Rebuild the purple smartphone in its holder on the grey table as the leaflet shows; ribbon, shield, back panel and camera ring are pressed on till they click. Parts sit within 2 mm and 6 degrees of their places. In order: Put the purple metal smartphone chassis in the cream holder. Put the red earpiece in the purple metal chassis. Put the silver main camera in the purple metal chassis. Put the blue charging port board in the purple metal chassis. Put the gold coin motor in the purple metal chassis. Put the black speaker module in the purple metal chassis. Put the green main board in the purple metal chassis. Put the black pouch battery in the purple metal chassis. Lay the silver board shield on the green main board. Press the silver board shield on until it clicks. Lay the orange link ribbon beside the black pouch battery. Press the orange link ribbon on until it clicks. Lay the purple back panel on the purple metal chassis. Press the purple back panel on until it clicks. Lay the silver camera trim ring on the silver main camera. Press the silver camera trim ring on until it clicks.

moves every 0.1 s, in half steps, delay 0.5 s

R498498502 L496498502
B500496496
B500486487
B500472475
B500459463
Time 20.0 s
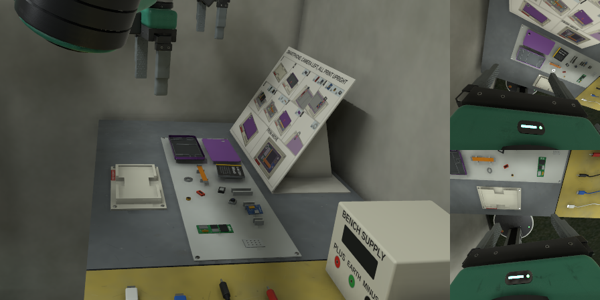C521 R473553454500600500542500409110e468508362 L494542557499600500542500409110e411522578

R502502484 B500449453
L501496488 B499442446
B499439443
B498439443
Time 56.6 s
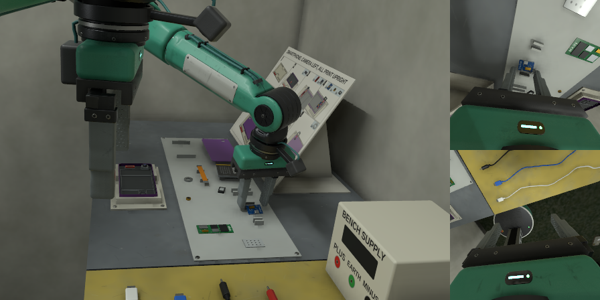C521 R477553361500600500509500400110e441508275 L524613470492598520407500464031e454529506

L498492502
L498486502
L498478500494500497500
L496476498487500494500
L494484497475500491500
L494496495465500488500
L494510495463500486500
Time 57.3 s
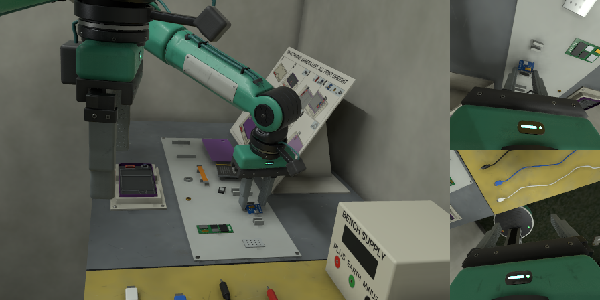C521 R477553361500600500509500400110e441508275 L524611469492598520407499464031e454529506

L496518496467500488500
L496520496479500492500
L498520498
L498516500
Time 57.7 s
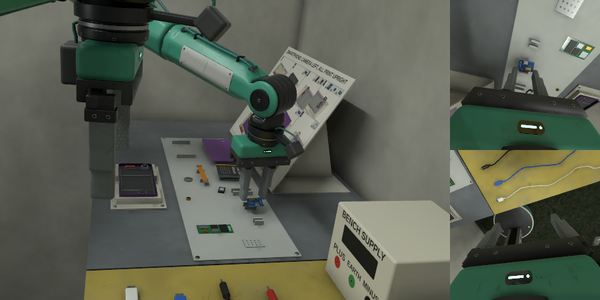C521 R477553361500600500509500400110e441508275 L524609468498600504406499465031e449530515

L498510500
L498504500
hold
L498500502
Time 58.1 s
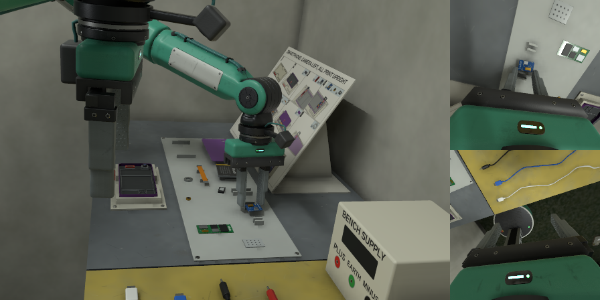C521 R477553361500600500509500400110e441508275 L524613468504599488406499465031e444534519

hold
hold
hold
L498498500500500500505
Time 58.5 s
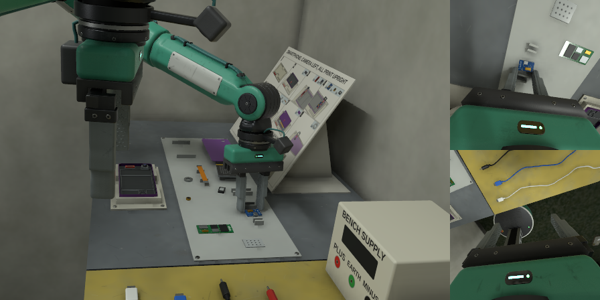C521 R477553361500600500509500400110e441508275 L524615468504599488406500465031e444534519

hold
hold
L498498502
L498492502
L498484502
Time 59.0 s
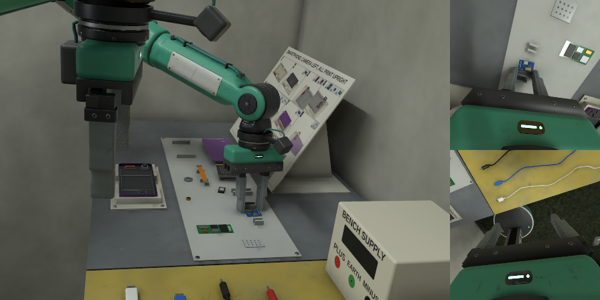C521 R477553361500600500509500400110e441508275 L524615468504599488406500465031e444534519

L500472498504500500489
L503458492513500506500
L508462485523500509482
L508484479529500511500
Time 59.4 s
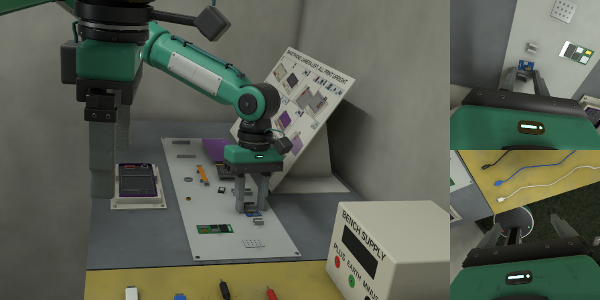C521 R477553361500600500509500400110e441508275 L524615468504599488406499465036e444534519

L506504483525500509500
L503512490513500506500
L500512498
L498506502
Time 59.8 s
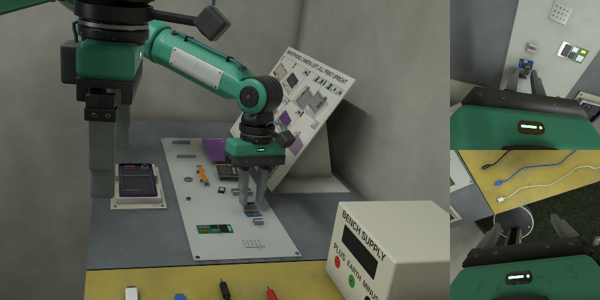C521 R477553361500600500509500400110e441508275 L524608467502600495406500465016e448531516

hold
hold
hold
hold
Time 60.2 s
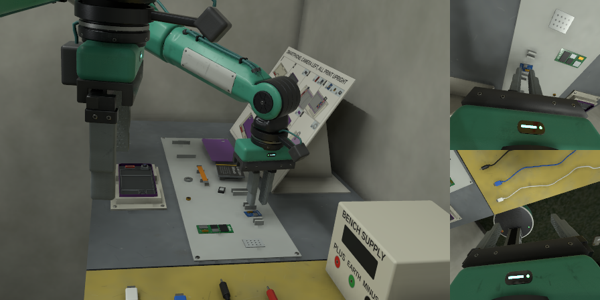C521 R477553361500600500509500400110e441508275 L526610463496600509407499465015e453530507

L498504502
L496508504
L496514504e503498492
L496516504
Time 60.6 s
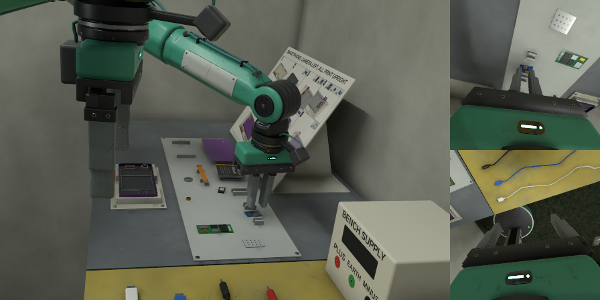C521 R477553361500600500509500400110e441508275 L526610463496600509406499465015e453530507

L498512502
L498508502
L498502502
hold
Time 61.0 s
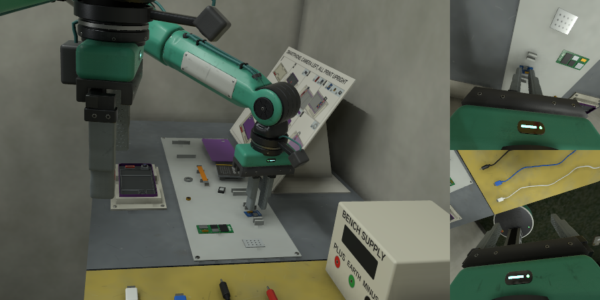C521 R477553361500600500509500400110e441508275 L526613464496600509406499465015e453530507

hold
L498498502500500498493
hold
hold
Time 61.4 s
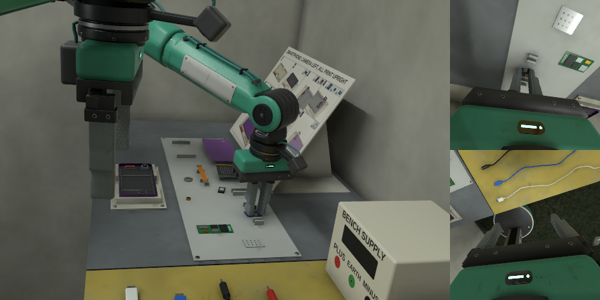C521 R477553361500600500509500400110e441508275 L526614464496600509407499465015e453531506

hold
hold
hold
hold
hold
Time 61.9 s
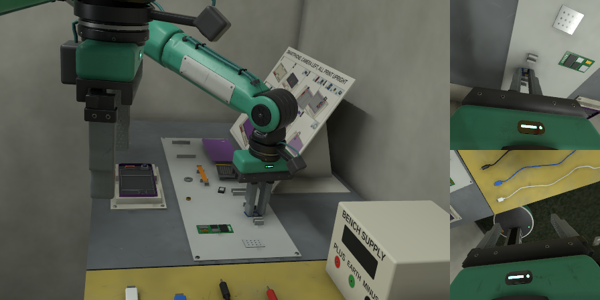C521 R477553361500600500509500400110e441508275 L526614464497600509406500465015e452531506

L498492500
L496484500
L486476502
L471470505
L449472506500502500500
L431478506500504502500
